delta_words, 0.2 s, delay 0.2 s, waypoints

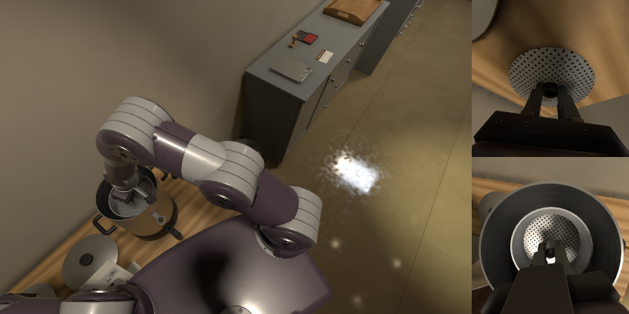R -356 725 288, -28 96 10, 32 0 95, 19. L -728 959 -51, -37 93 0, 0 0 -100, 31. Base. Camera 978, 0 86 52, 100 0 0

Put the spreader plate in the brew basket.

R right 0 tipaway 0 open 16 L right 0 tipaway 0 close 8 B500500500
